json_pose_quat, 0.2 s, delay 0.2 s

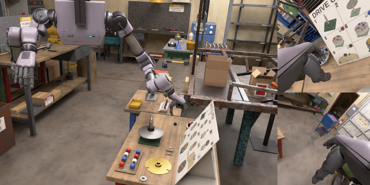R 476 -198 399, 0 0 -100, 100 0 0, 96, tips 15 -12 123, 26 105 124, 5 106 125, -16 106 122, -40 102 103. L 343 557 146, 0 0 -100, -11 -99 1, 50, tips 15 -14 124, 23 -79 125, 5 -79 125, -11 -40 66, -27 -37 59. Base. Camera 1601 122 778, -92 14 -36, 14 99 4
{"right": {"position": [0.476, -0.198, 0.399], "rotation": [0.000, -0.707, -0.707, -0.001], "gripper": 0.096, "thumb": [0.015, -0.012, 0.123], "index": [0.026, 0.105, 0.124], "middle": [0.005, 0.106, 0.125], "ring": [-0.016, 0.106, 0.122], "little": [-0.040, 0.102, 0.103]}, "left": {"position": [0.343, 0.557, 0.146], "rotation": [0.003, 0.999, -0.054, -0.002], "gripper": 0.050, "thumb": [0.015, -0.014, 0.124], "index": [0.023, -0.079, 0.125], "middle": [0.005, -0.079, 0.125], "ring": [-0.011, -0.040, 0.066], "little": [-0.027, -0.037, 0.059]}, "base": [0.000, 0.000, 0.000]}

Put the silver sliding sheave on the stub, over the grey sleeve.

{"left": {"position": [0.319, 0.661, 0.099], "rotation": [-0.001, 1.000, -0.031, 0.002], "little": [-0.027, -0.037, 0.058]}}
